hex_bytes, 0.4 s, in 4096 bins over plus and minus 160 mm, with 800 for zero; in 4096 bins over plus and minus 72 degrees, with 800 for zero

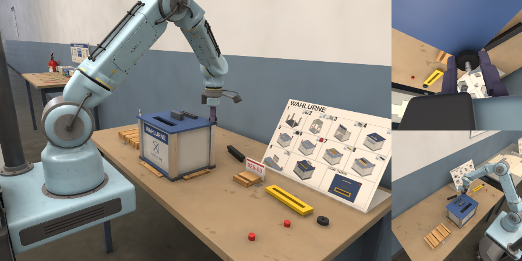R 67 287 1034, 0 100 0, 17 0 99, 30. Camera 1297, 0 31 95, 100 -1 0

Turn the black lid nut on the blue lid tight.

8998477F57FD800D68FFF
